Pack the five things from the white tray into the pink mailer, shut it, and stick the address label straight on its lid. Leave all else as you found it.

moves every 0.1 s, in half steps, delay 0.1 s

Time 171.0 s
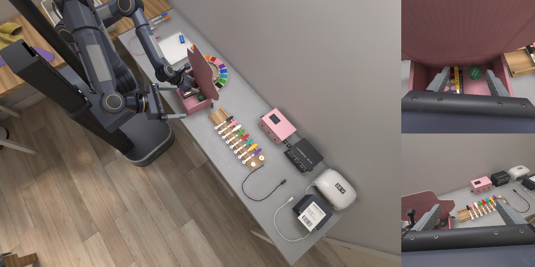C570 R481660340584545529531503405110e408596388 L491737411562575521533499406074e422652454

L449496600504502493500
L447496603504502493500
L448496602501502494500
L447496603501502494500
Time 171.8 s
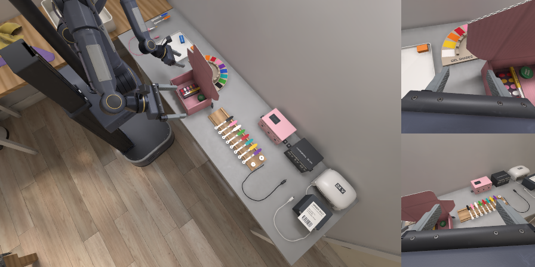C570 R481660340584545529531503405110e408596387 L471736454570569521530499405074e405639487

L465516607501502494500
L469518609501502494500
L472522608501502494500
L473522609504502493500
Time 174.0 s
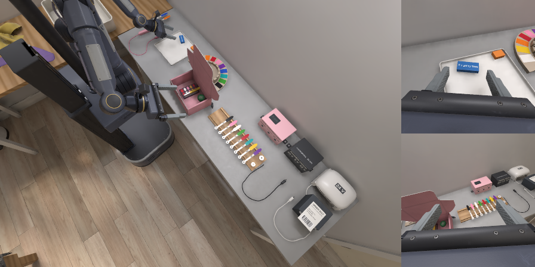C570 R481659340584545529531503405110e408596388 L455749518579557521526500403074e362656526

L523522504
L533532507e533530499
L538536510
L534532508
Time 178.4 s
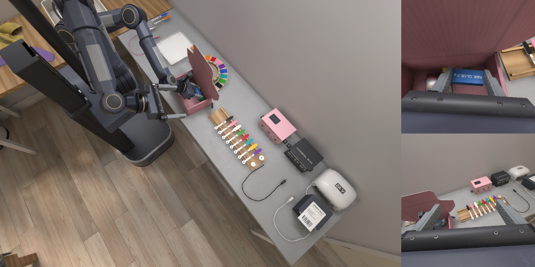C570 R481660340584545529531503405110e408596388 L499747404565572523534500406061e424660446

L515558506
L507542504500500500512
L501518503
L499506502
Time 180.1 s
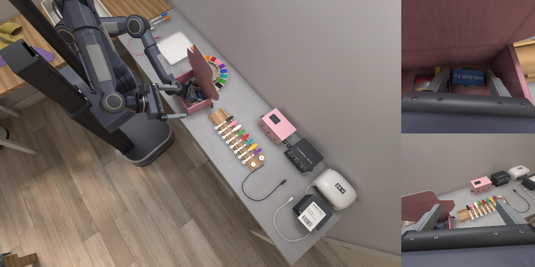C570 R481660340584545529531503405110e408596388 L501758405565572523534500406073e426671444

L467406493
L461408500500498500472
L452428530501494498500
L447460564502492497500
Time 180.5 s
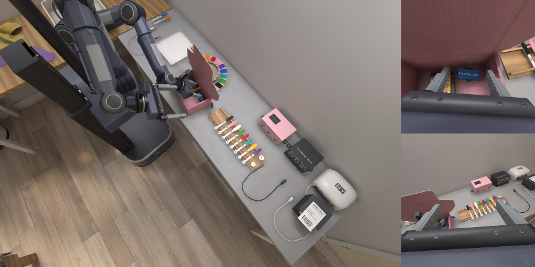C570 R481660340584545529531503405110e408596388 L493738406565572524535500406073e423654449

L443482590503490495500
L443492601503490495500
L441496605503488495500
L442498603503488495500
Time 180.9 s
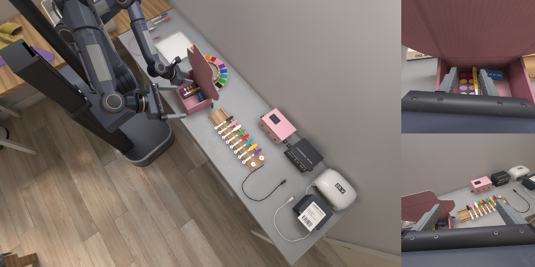C570 R481659340584545529531503405110e408596388 L483736423566569529540500408045e419647460

L441496605503488495500
L445496602503490495500
L447498603505488496500
L452502602505488496500
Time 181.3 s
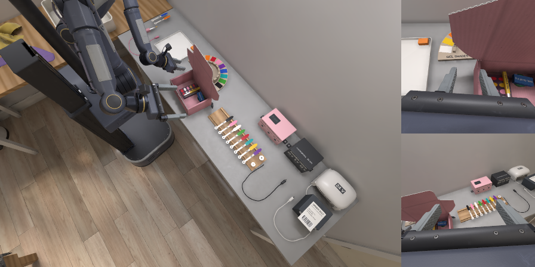C570 R481659340584545529531503405110e408596387 L471735445566566536547500412045e413641473

L467506601503488495500
L484514599503490495500
L504524600503490495500
L523532599504488493500
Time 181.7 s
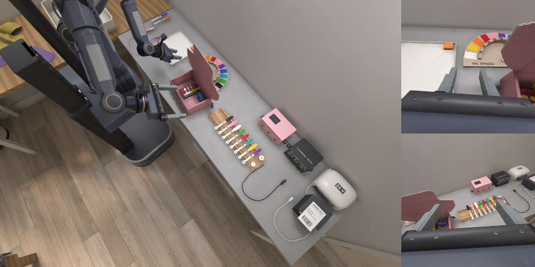C570 R481659340584545529531503405110e408596387 L466738467565562543554501416045e407640485

L534536596504488493500
L541538593503490495500
L536532581503492495500
L527526564502492497500
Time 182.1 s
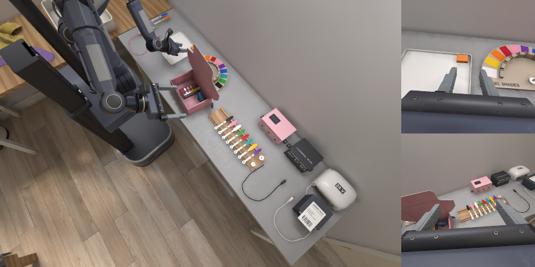C570 R481659340584545529531503405110e408596387 L474746487564559549561500421045e406648493

L513512533
L506504510
hold
L498498499
L501500503
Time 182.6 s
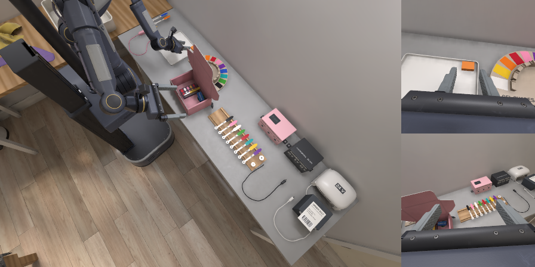C570 R481659340584545529531503405110e408596387 L477749493563558551563500422045e406652496

L511512513496500495500
L524528526492500493500
L529536531491500492500
L530534532491502492500
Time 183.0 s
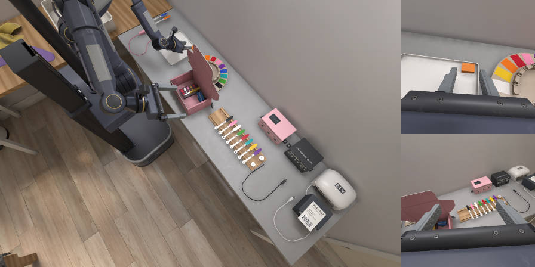C570 R481659340584545529531503405110e408596387 L480751496565558550563496422045e406655498

L524528523492502493500
L516522516
L511516509
L508514507
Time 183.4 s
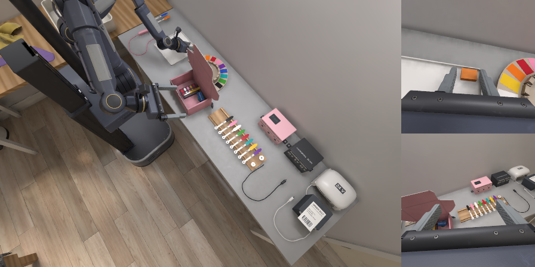C570 R481659340584545529531503405110e408596387 L486759501568557546562490422045e406664501

L502508508
L494504510
hold
hold
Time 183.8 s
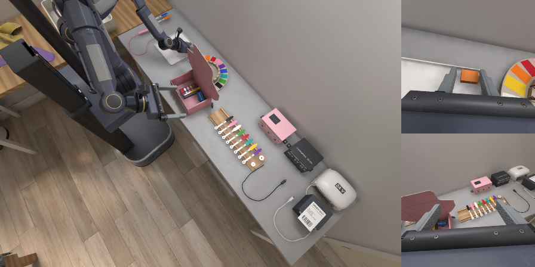C570 R481659340584545529531503405110e408596387 L486760503568557546562490422045e406665502

hold
hold
hold
L502502501508500507500e514492480
L503504502516500512488
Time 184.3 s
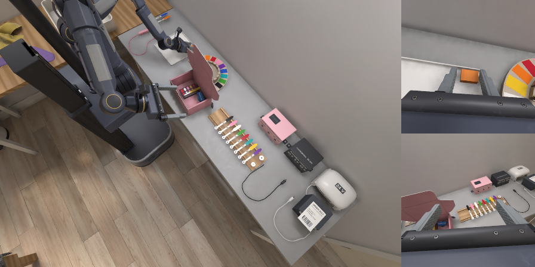C570 R481659340584545529531503405110e408596387 L486761504567558548562493422045e407665500

L505502499513500510500
L501502498
hold
hold
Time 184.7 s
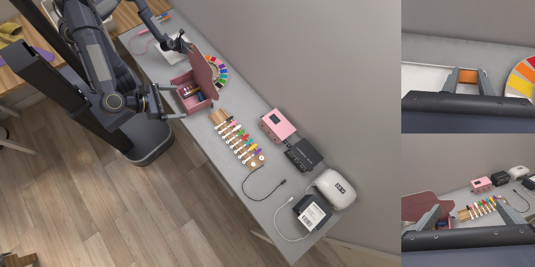C570 R481659340584545529531503405110e408596388 L487761503564557551562500422035e409664497

hold
L497500501500500500496
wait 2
L498472499
L497444494
L488434472500498500500
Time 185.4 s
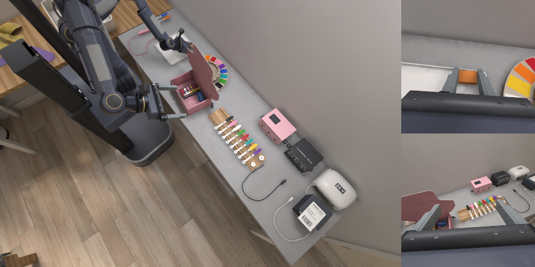C570 R481660340584545529531503405110e408596387 L487756503564558551562500422035e408660497

L475448448498496503500
L466458427498494503500
L460464414495494504500
L457468408495492504500e512464456
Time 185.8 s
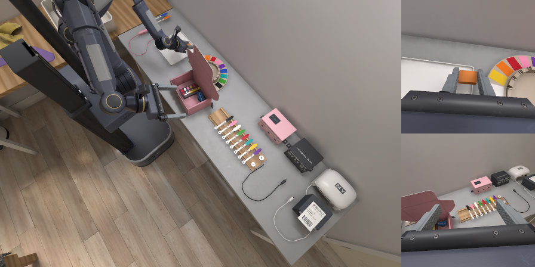C570 R481659340584545529531503405110e408596387 L482747491562559552564500424035e408652494

L454466404495492504500
L454466404497494505500
L458466406497494505500
L467470406495492504500
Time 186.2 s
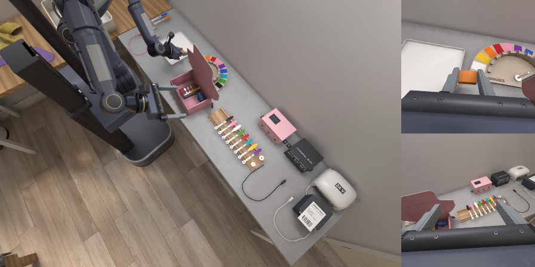C570 R481659340584545529531503405110e408597388 L471740469556564553568500427035e410644482

L478476406495492504500
L495482405494494506500
L512486403495494504500
L528492408495494504500
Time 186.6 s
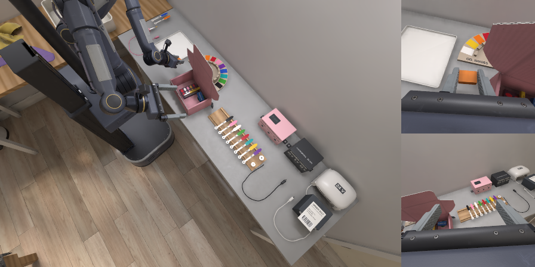C570 R481660340584545529531503405110e408597388 L470736451552567553572500430035e414643473

L540498408495494504500
L546500404495494504500
L546502409495494504500
L540514431496496502500
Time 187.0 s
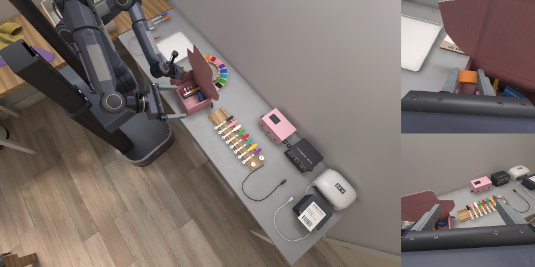C570 R481660340584545529531503405110e408597388 L479736431547570553575500434035e420648458

L533530459497498501500
L524550491
L519562511
L516568521
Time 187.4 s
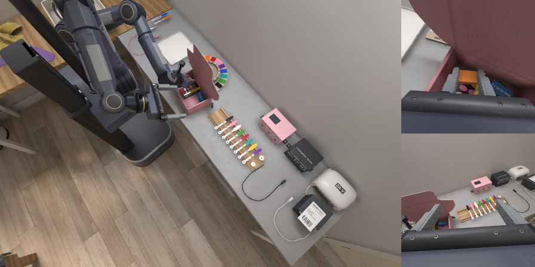C570 R481660340584545529531503405110e408597388 L486745425545572553576500435035e424659448

L514566520
L508554514
L503536506500500500512
L499518502
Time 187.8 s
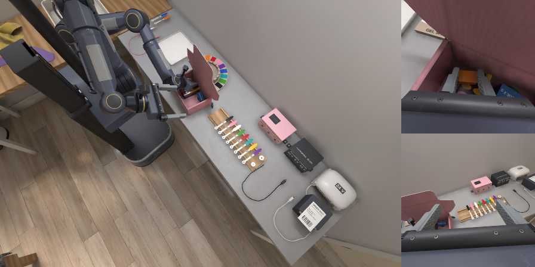C570 R481660340584545529531503405110e408597388 L489757428545572553576500435035e426668447

hold
hold
hold
L497498501
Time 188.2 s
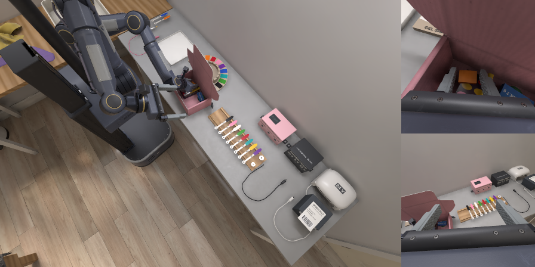C570 R481660340584545529531503405110e408597388 L489758428545572553576500435047e426668447

hold
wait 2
L498484499500508500500
L497468498500516500500
L493456500498524499500
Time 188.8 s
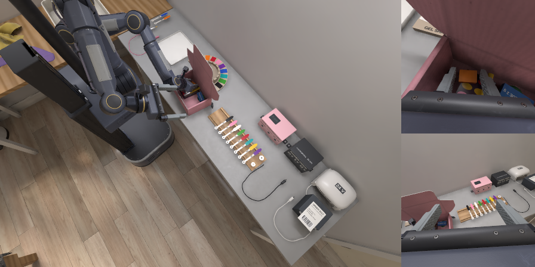C570 R481660340584545529531503405110e408597388 L489756428547572551574500433047e425665449

L489456503500530500500
L486462508500530500500
L484474512500524500500
L480482518500514500500
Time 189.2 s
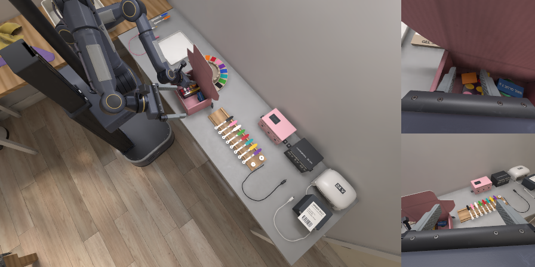C570 R481660340584545529531503405110e408597388 L486748429556572541559500419047e422655457

L476492525
L472496532500498500500
L467498541500494500500
L465498544
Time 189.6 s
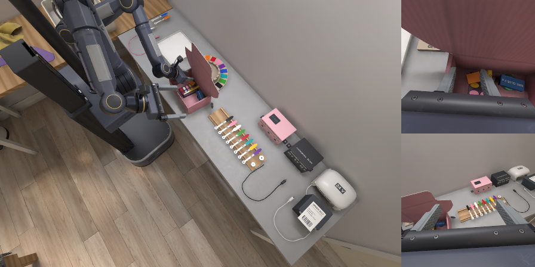C570 R481660340584545529531503405110e408597388 L482746434557572539556500417047e420651463

L463500543500496500500
L464500542500494500500
L465500540
L471498534
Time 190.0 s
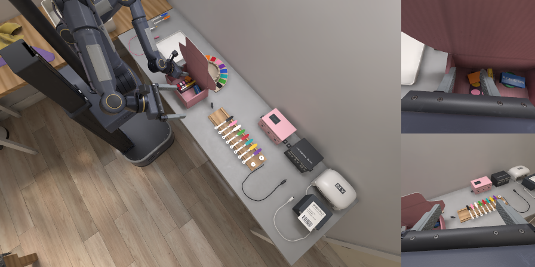C570 R481660340584545529531503405110e408597388 L475747442556572541559500419047e418649468

L477494524500498500500
L483476506501498498500
L485458489502500497479
L474448478504506493500
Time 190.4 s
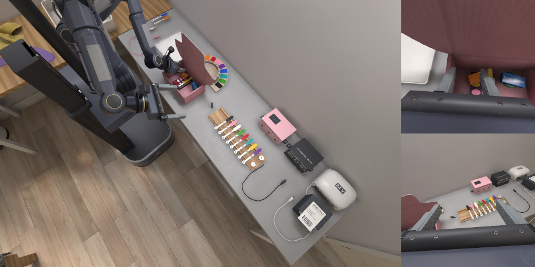C570 R481660340584545529531503405110e408597388 L470744447556572542560500420047e415644472

L457446475507512492500
L442448473508516491500
L439450474506516490500
L459468483504510493500
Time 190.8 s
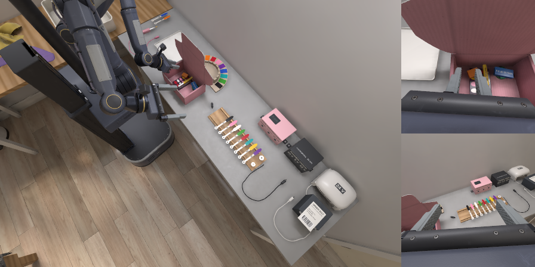C570 R481660340584545529531503405110e408597388 L461733441564566539552500415026e410635469

hold
hold
L499500502
hold
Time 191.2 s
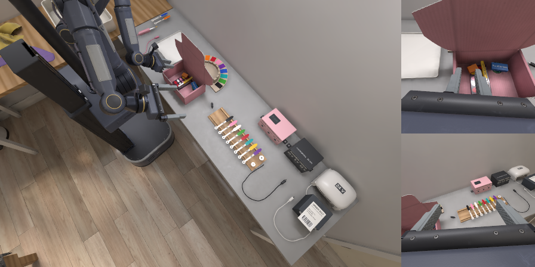C570 R481660340584545529531503405110e408597388 L458730440567564538550500413026e410634469

hold
hold
B497498500
B489492501
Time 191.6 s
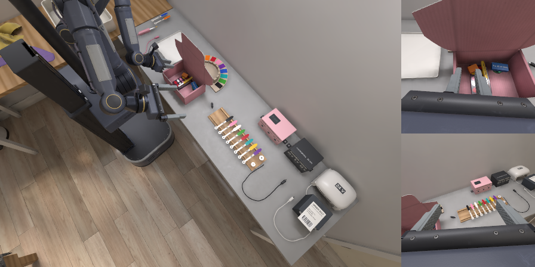C570 R481660340584545529531503405110e408597388 L458730440566564538550500413026e410634469

B477484502
B465476503
B456469504
B451465505
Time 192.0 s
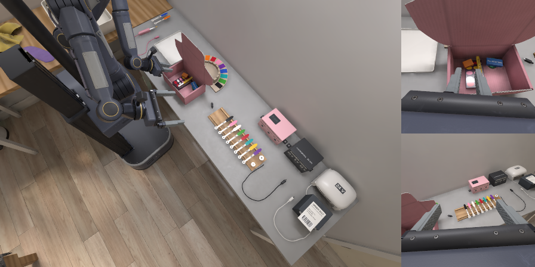C570 R479659328584545529532502405110e405597371 L455730428566565538550500414026e406634453

B450465504
B452467504
B458471504
B466477503
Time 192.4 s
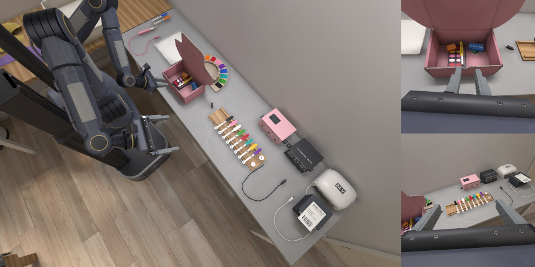C570 R476660306584545531533503406110e401597353 L450730406566564539551500414026e402634435

B478485502
B490493501
hold
hold
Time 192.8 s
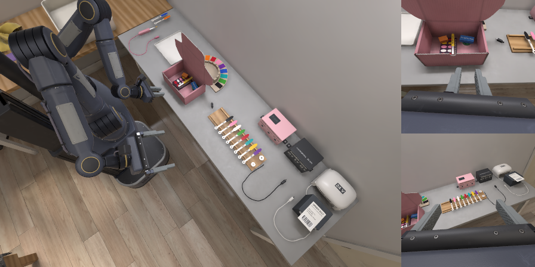C570 R473659295584545531534503406110e399597342 L447730394565564540552500415026e399634423

hold
L498498496
hold
hold
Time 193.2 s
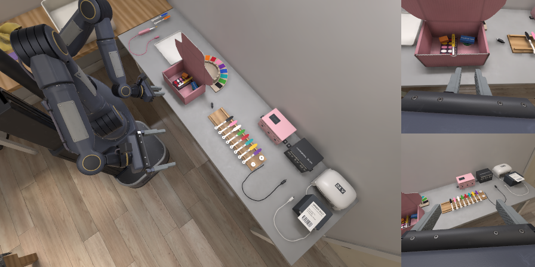C570 R474660296584545531534503406110e399597342 L448730395565564540552500415026e399634423

hold
R507508520498490499460 L497492526500504500500
R517520542497480501460 L498482552500506500500
R524530562495470501460 L498474580500510500500
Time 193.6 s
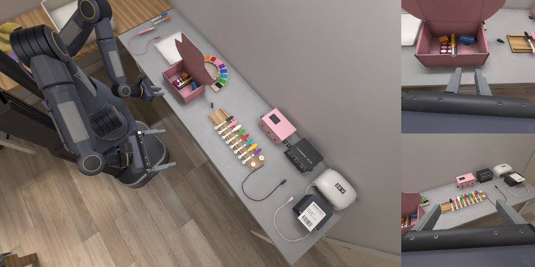C570 R475661298582545535538502408110e399596340 L448729398566565539550500414026e396632427

R529538573493464500500 L498470594499512502500
R533540579495462501460 L497468600499514502500
R533540579495462501460 L497468600500514500500
R533540579495462501460 L497470596500516500500
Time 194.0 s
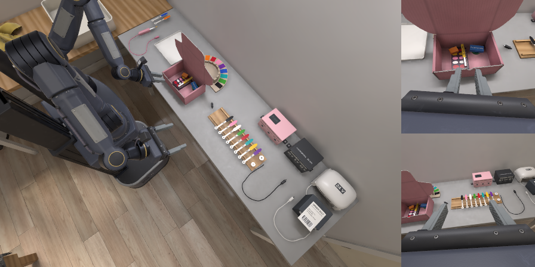C570 R482669314570548553561499420070e401596331 L448723418569565532543500409026e378624443

R531540578493462500460 L500472588500520500500
R532542576493460500460 L500476583500522500500
R531540574496462500471 L500480576500524500500
R531540574495462501500 L499482569500528500500
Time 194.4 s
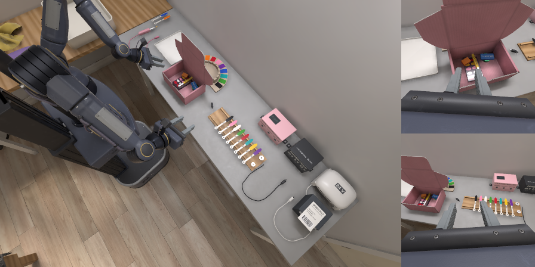C570 R489678330552552568581496441033e410596319 L448718436572566522529500404026e361620453

R530540575493462500500 L498486563500530500500
R529540573493462500500 L497490556500534500500
R531540574495462501500 L499492553500536500500
R530540571495462501500 L499492550500536500500
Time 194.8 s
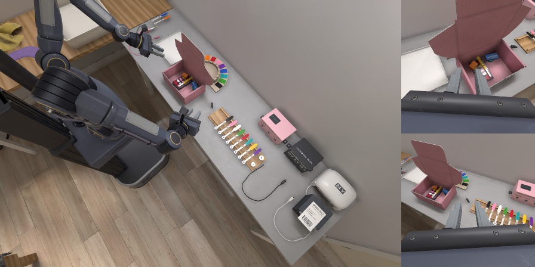C570 R497687346531555577594495466026e425601308 L448715450575566505506501400026e348622459

R529542573494462499500 L497494549500538500500
R530540571494462499500e588548468 L495494548499538502500
R529538570495462501500 L495494548499536502500
R530540568495462501500 L498492547500536500500
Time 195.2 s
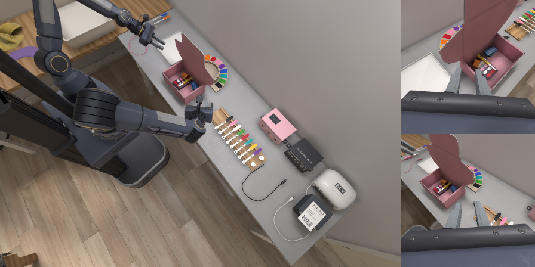C570 R503696362508559581600494495026e444611301 L448714461573567485479500402026e342628466

R529540570493462500500 L495496548500538500500
R531540569493462500500 L494494550500538500500
R531540569493462500500 L495494548500538500500
R530540568495464501500 L505496540500536500500
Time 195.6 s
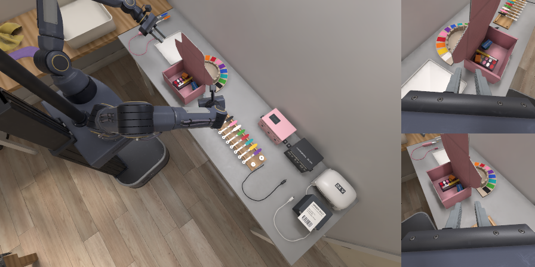C570 R510705377484563576597496524026e464625307 L447713471566567466453501412026e344637472

R530538568495462501500 L513500533500536500500
R529534570494462499500 L530506524499538502500
R527528569494464499500 L542510515499536502500
R523520560496470500500 L543510506500530500500
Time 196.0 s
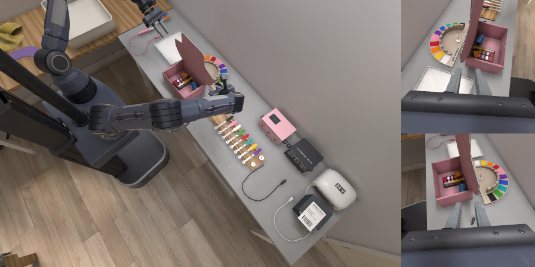C570 R516712390466565568588498547026e475637317 L451714478556567451434500425026e352645475

R517512547497476501500 L534506501500524500500
R506502525498486499500 L519502499500514500500
R499500509
hold
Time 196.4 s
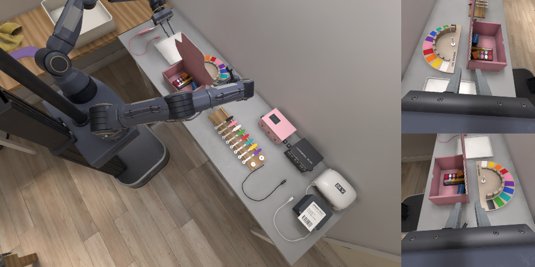C570 R520716400454567558578500562026e482650330 L458716479545567441421499438026e366656474

hold
hold
hold
R498496499
R497496498
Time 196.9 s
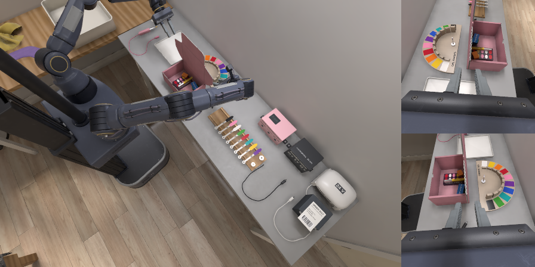C570 R520716400454567558578500562026e482650330 L458716479546567442421500438026e366656474

hold
hold
hold
R487512514 L508514486
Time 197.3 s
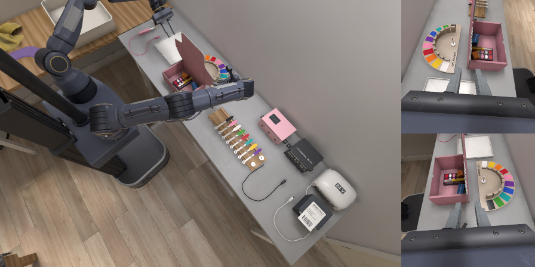C570 R520716400454567558579500562026e482649330 L458716479546567442421500438026e366656474

R478526526 L518528473
R472534532 L521536468
R474532529 L519532472
R476530525 L518530473
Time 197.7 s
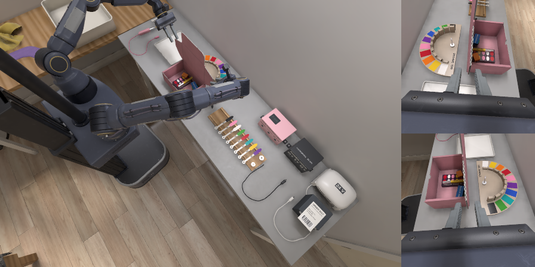C570 R516721405454567558578500562026e482650332 L462722474546567442421500438026e368658473

R481524521500500500500 L516522477
R487514514 L508512486
hold
hold
